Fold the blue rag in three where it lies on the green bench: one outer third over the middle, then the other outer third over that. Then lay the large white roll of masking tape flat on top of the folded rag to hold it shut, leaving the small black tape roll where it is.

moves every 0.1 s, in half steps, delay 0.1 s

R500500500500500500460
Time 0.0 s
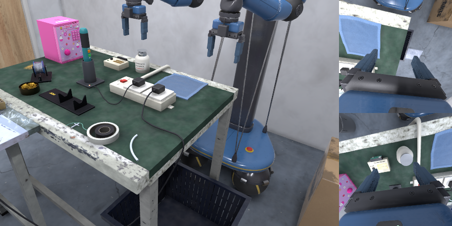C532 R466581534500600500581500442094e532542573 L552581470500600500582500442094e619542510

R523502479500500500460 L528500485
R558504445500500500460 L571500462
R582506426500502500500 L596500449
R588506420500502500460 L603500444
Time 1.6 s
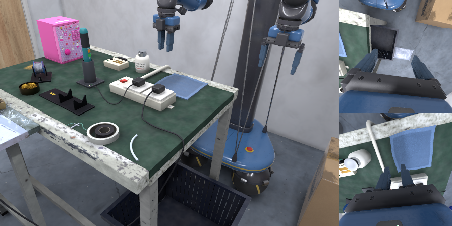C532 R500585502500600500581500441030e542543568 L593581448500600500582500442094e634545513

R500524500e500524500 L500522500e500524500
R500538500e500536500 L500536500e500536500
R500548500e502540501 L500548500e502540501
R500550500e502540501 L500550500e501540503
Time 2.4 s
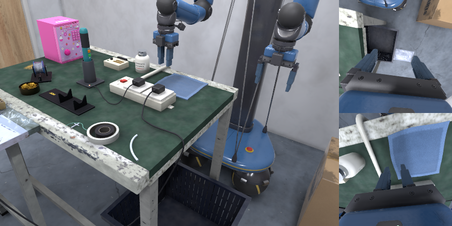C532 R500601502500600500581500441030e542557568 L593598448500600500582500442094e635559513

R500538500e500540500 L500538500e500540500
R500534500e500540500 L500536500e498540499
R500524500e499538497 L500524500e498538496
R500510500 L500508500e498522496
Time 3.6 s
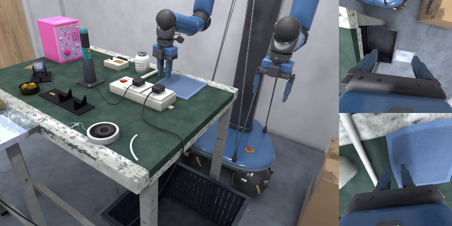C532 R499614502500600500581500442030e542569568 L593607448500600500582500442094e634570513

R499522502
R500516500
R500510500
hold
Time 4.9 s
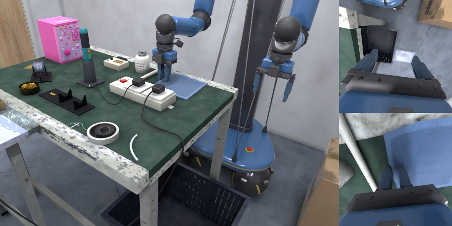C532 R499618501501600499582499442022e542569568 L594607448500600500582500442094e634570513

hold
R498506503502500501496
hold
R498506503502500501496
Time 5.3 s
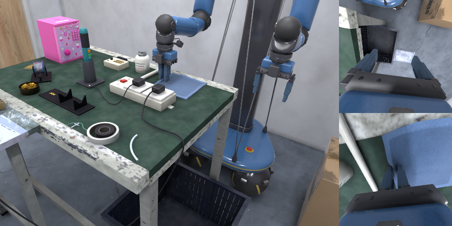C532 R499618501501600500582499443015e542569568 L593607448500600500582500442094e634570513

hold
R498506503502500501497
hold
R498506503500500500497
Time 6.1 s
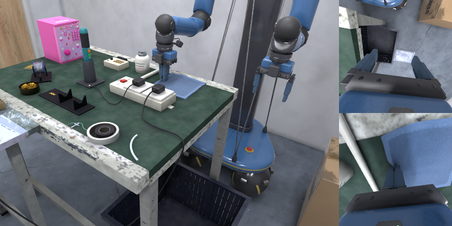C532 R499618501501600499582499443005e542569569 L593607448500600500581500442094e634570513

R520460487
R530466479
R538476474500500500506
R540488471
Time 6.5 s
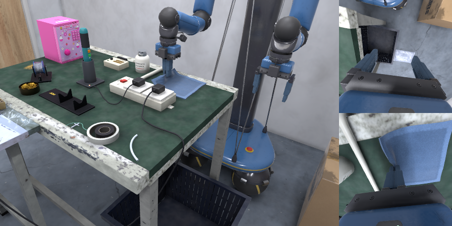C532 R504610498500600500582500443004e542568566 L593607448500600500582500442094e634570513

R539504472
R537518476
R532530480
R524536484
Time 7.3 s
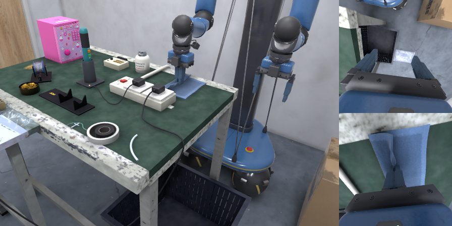C532 R515616490500600500582500443004e544568564 L593607448500600500582500442094e634570513

hold
hold
R500500500500500500526
hold
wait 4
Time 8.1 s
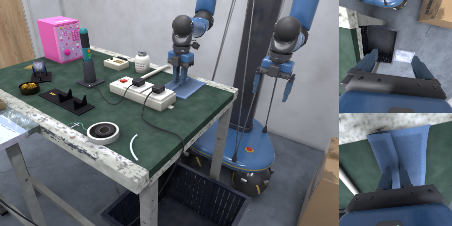C532 R515616490500600500582500443030e544568564 L593607448500600500582500442094e634570513

R503500499
R513500491
R526500481
R535496475
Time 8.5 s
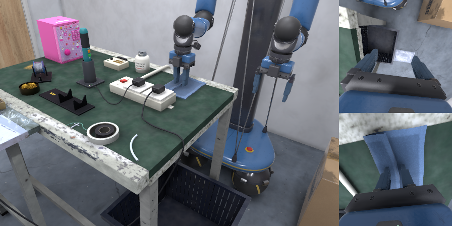C532 R517616489500600500582500443030e545568564 L593607448500600500582500442094e634570513

R537494476
R534486476
R530478479
R529474480
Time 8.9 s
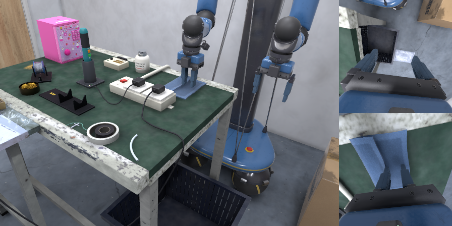C532 R525614483500600500582500443030e546567560 L593607448500600500582500442094e634570513

R526472481502500501500
R518480486
hold
hold
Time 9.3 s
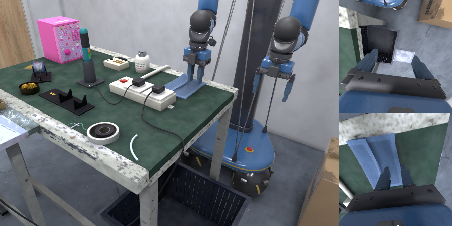C532 R530609480499600501582501443030e547566556 L593607448500600500582500442094e634570513

hold
hold
R500516500498502499500
R500532500
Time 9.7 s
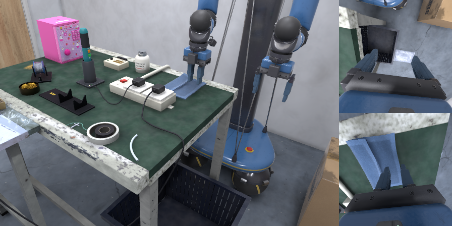C532 R530610480500600500582500442030e547566556 L593607448500600500582500442094e634570513

R500532500
R500526500
R500522500
R500518500
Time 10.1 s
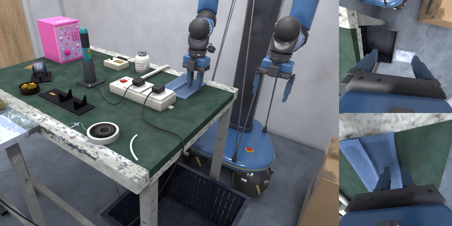C532 R530617480500600500581500442030e547566558 L593607448500600500582500442094e634570513

hold
hold
R500504500
hold
R500504500499500497496
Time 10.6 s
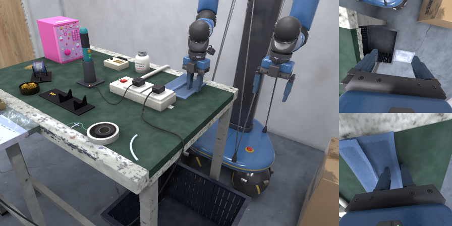C532 R530618480500600500581500442030e547566558 L593607448500600500582500442094e634570513

hold
R500504500500500500500
hold
hold
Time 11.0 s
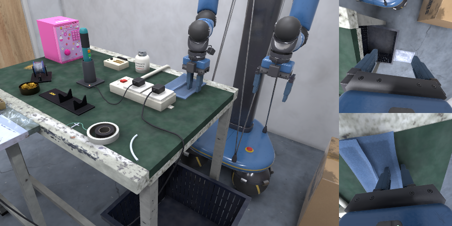C532 R529618480500600500581500442027e547566558 L593607448500600500582500442094e634570513

R502504501500500500496
hold
R502504501499498497496
hold
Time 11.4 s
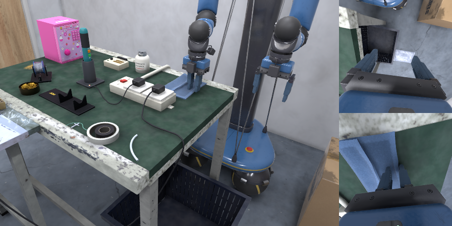C532 R529618480500600500581500442019e547566558 L593607448500600500582500442094e634570513

R503504499500500500496
hold
R502504501499500497496
R502504501499500497500
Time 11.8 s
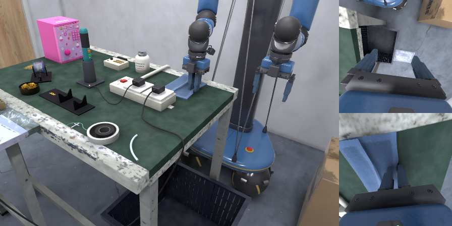C532 R529618480500600500581500442012e547567558 L593607448500600500582500442094e634570513

R502504501500500500497
hold
R502504501501500498497
hold
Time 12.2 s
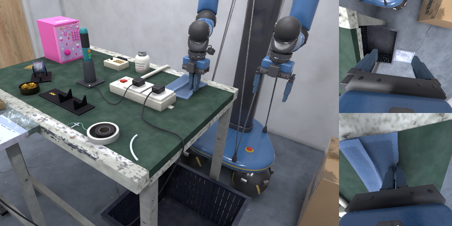C532 R529618480500600500581500442006e547566558 L593607448500600500582500442094e634570513

hold
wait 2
R494480506
R486458510
R472456518500500500497
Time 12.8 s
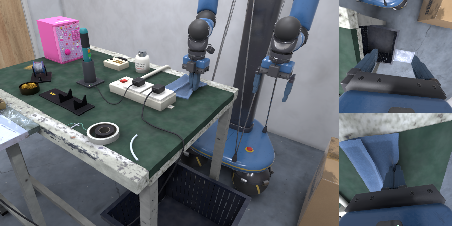C532 R529616480501600500582500442005e546567558 L593607448500600500582500442094e634570513

R462466526
R456484532
R454502532500500500506
R459522528500500500506
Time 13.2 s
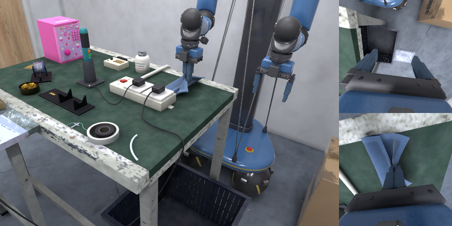C532 R521609486501600500582499442004e545567560 L593607448500600500582500442094e634570513

R466532524
R482522514
hold
R500500500
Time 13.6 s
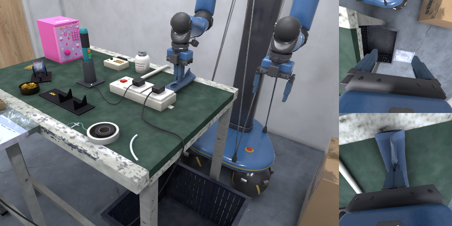C532 R514614491501600500582499442005e544568564 L593607448500600500582500442094e634570513

R500500500
hold
hold
R500500500500500500521
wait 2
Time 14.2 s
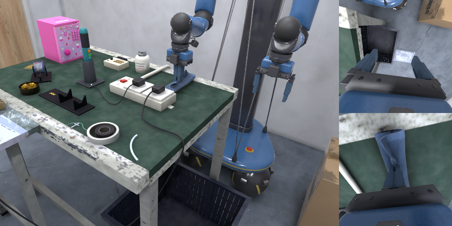C532 R514614491501600500582499442005e544568564 L593607448500600500582500442094e634570513

hold
hold
hold
R491500506
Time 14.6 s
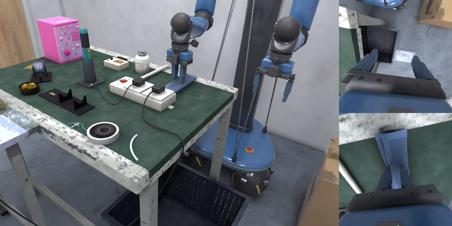C532 R514614491501600500582499442026e544568564 L593607448500600500582500442094e634570513

R478498517
R468494525
R466490524
R474480519
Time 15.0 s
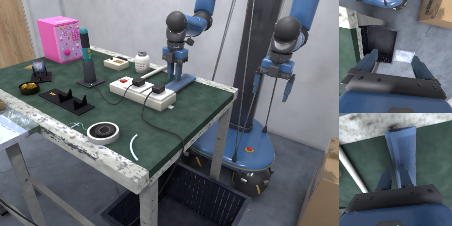C532 R509613494501600500582499442026e543568565 L593607448500600500582500442094e634570513

R483468513
R488452500497492505500
R486436484492478509500
R481436467491460514500
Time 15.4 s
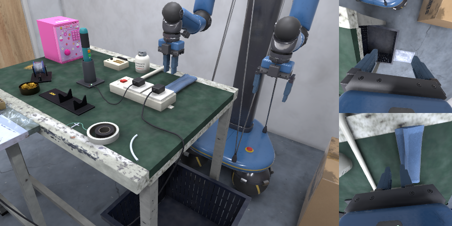C532 R505605496499600498584500446026e542568565 L593607448500600500582500442094e634570513

R470450446491442518500
R462466433491428522500
R460476428493418526500
R459482427495414530500
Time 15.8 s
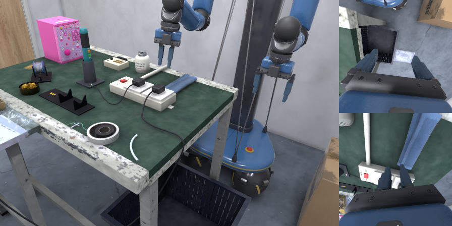C532 R498595483487598487599511491026e539566559 L593607448500600500582500442094e634570513

R459484427498414534500
R459486427501416540500
R458488424503416544500
R456492423506418546500
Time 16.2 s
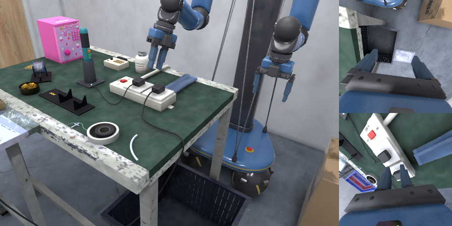C532 R489591467473593474578536552026e537563551 L593607448500600500582500442094e634570513

R455496425508420548500
R457498426510422551500
R457498426514424556500
R460496425517428560500
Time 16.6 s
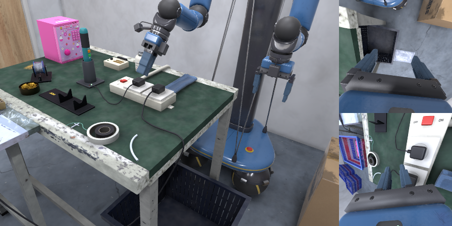C532 R479590450460583461517549586026e534559545 L593607448500600500582500442094e634570513

R460496425518432561500
R460496428521436565500
R462496433521444565500
R464496440516454562500
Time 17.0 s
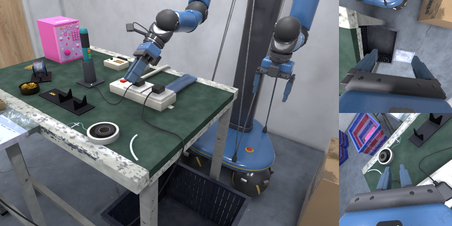C532 R469590433447567449453527584026e532555538 L593607448500600500582500442094e634570513

R469494448510466556500
R480494464503480540500
R493498484501490517500
hold
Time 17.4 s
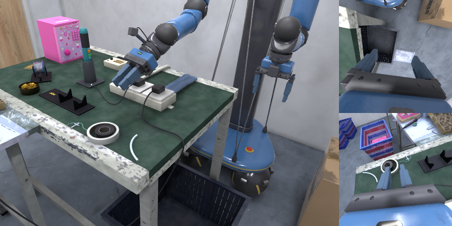C532 R464588423438551440430500572026e531550532 L593607448500600500582500442094e634570513

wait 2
R500500500
hold
R500498500 L500502500
Re502510501 L500508500e500508500
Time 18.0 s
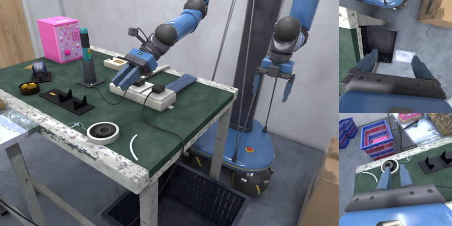C532 R464589423438551440430500572026e531550532 L593607448500600500582500442094e634570513

L499512502e500514500
Re501520503 L500514500e500518500
Re502522501 L500518500e500520500
Re502526501 L502524501e500524500
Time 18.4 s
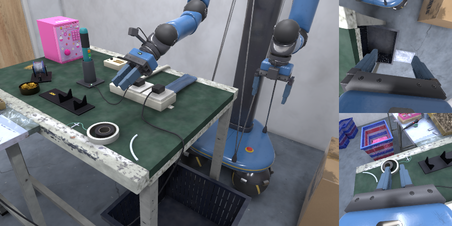C532 R464588423438551440430500572026e531553532 L593609448500600500581500442094e634573513

Re502528501 L502526501e500526500
Re500530500 L500528500e500530500
R500496500e500532500 L500532500e500532500
Re500534500 L500534500e500536500
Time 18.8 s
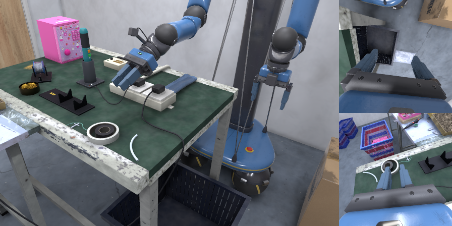C532 R464589423438551440430500572026e531561533 L593616448500600500582500442094e634581513

Re499536497 L500536500e500538500
Re499538497 L500538500e500540500
Re499538497 L500540500e500540500
Re498536496 L500542500e500540500
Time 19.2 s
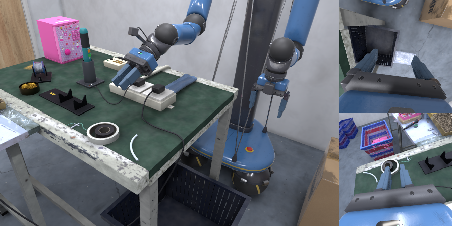C532 R464588423438551440430500572026e530569532 L593625448500600500582500442094e634590513

Re499536494 L500542500e502540501
Re499536494 L500542500e502540501
Re497534493 L500544500e502540501
Re497532493 L500544500e502540501
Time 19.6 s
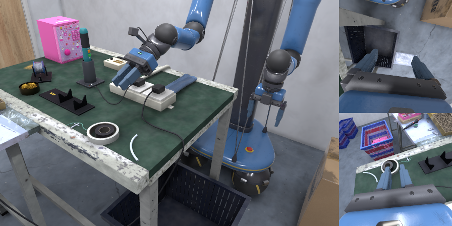C532 R464588423438551440430500572026e530577531 L593635448500600500582500442094e634599513

Re498532492 L502542501e502540501
R500500500e498532492 L500540500e502540501
Re498532492 L500538500e500540500
Re496532491 L500536500e500540500
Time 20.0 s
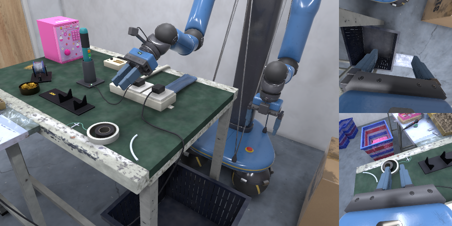C532 R464588423438551440430500572026e529582529 L593643448500600500582500442094e635605513

Re496530491 L500536500e500540500
Re496530491 L500534500e498540499
Re496530491 L499530502e498540499
Re496524491 L499526502e498534499
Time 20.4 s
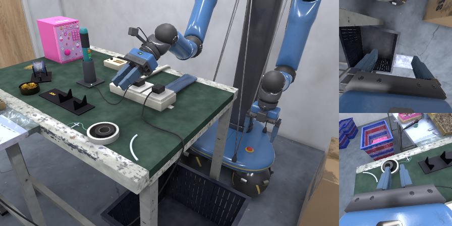C532 R464588423438551440430500572026e528589527 L593652448500600500582500442094e634614513

Re497518493 L500524500e500524500
Re499514494 L500520500e500520500
R500502500 L502518501e500516500
L500514500e500512500
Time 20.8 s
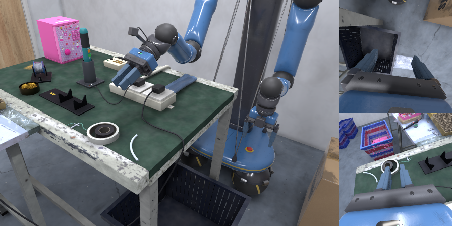C532 R464588423438551440430500572026e528594525 L593657448500600500582500442094e634621513

L500510500e500508500
Le500506500
hold
hold
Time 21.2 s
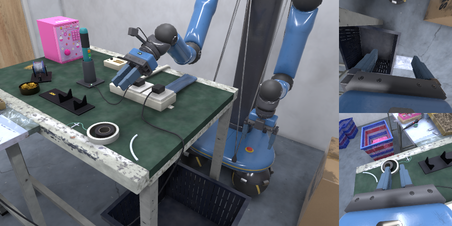C532 R464588423438551440430500572026e527595524 L593659448500600500582500442094e634623513

hold
R478528479499500502493
R455554455
R446564447
